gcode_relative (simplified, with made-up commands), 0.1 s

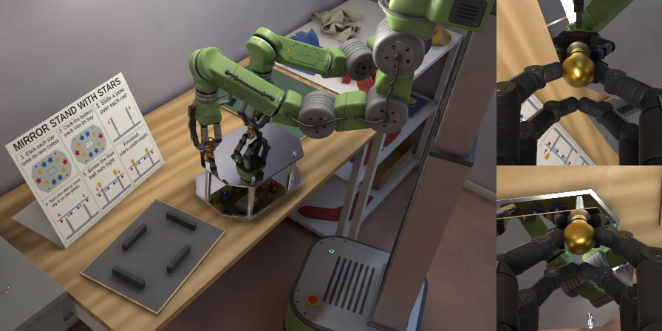R 429 106 151, 0 0 -100, -47 -89 0, 25, tips 18 -20 147, 18 21 147, -18 5 142, -18 -8 142. L 522 270 151, 0 1 -100, -77 64 0, 25, tips 18 19 147, 18 -22 147, -18 -7 142, -18 6 142. Base. Camera 8 1484 1172, 23 -74 -64, -93 -36 8

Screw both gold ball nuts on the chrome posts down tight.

T1 G91 G1 X3.2 Y2.5 Z-0.1 A0.1 B-0.1 C-12.2 S10.2
T2 G91 G1 X1.8 Y-3.3 Z-0.1 A0.0 B0.0 C-11.5 S10.0
